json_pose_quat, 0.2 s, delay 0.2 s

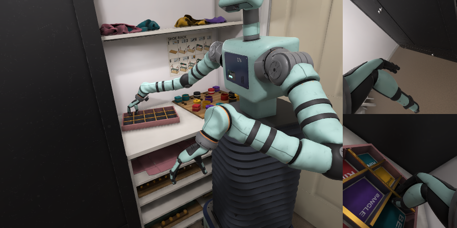R 543 -547 34, 5 6 -100, 100 -5 5, 7, tips 12 29 105, 17 49 105, 3 49 106. L 417 309 163, 0 0 -100, -100 0 0, 81, tips 13 10 103, 18 -89 104, 3 -90 105. Base. Camera 554 799 590, -18 -90 -40, -97 24 -9
{"right": {"position": [0.543, -0.547, 0.034], "rotation": [0.004, -0.725, -0.687, -0.041], "gripper": 0.007, "thumb": [0.012, 0.029, 0.105], "index": [0.017, 0.049, 0.105], "middle": [0.003, 0.049, 0.106]}, "left": {"position": [0.417, 0.309, 0.163], "rotation": [0.001, 0.707, -0.707, -0.001], "gripper": 0.081, "thumb": [0.013, 0.010, 0.103], "index": [0.018, -0.089, 0.104], "middle": [0.003, -0.090, 0.105]}, "base": [0.000, 0.000, 0.000]}

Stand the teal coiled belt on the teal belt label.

{"right": {"position": [0.538, -0.546, 0.060], "rotation": [0.004, -0.724, -0.689, -0.041], "gripper": 0.054, "thumb": [0.013, 0.003, 0.105], "index": [0.018, 0.075, 0.105], "middle": [0.003, 0.072, 0.106]}}
